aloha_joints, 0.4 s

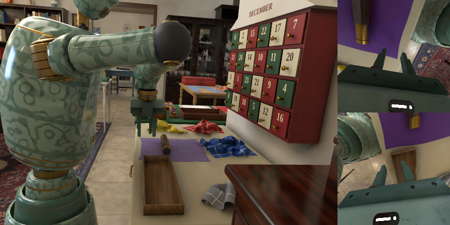R joints 116 29 -108 135 114 -89 40, 369 -95 863, 2 -1 -100, 100 1 2, 40. L joints 108 41 -118 137 95 -83 32, 368 156 793, 2 -1 -100, -100 0 -2, 40. Torso joints 224. Base. Camera 341 -908 1118, 12 97 -21, 99 -11 6
[1.887, 0.721, -2.061, 2.393, 1.665, -1.457, 0.563, 0.36, 2.029, 0.503, -1.889, 2.350, 1.988, -1.551, 0.703, 0.37, 0.224, 0.000, 0.000, 0.000]

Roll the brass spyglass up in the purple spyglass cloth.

[1.869, 0.710, -2.073, 2.400, 1.612, -1.468, 0.604, 0.36, 1.890, 0.326, -1.948, 2.257, 1.785, -1.518, 0.821, 0.37, 0.224, 0.000, 0.000, 0.000]
